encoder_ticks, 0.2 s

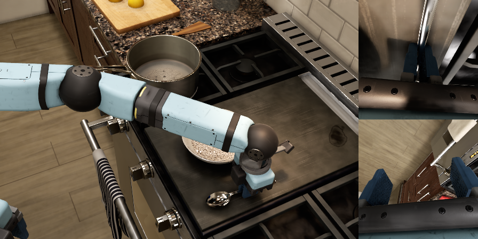R joints 105 9 -83 92 -75 98 -95, 507 63 342, 0 0 -100, 0 100 0, 94. L joints 79 31 -79 32 80 -85 -137, 814 495 69, 0 0 -100, 66 -75 0, 8. Torso joints 293. Camera 831 -100 922, -21 65 -73, 95 33 2
3243,2147,1101,3091,1198,3167,967,94,2952,2398,1153,2417,2961,1076,486,8,293

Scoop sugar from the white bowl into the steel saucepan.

3243,2147,1102,3092,1198,3167,968,94,2960,2405,1157,2429,2959,1064,490,0,293
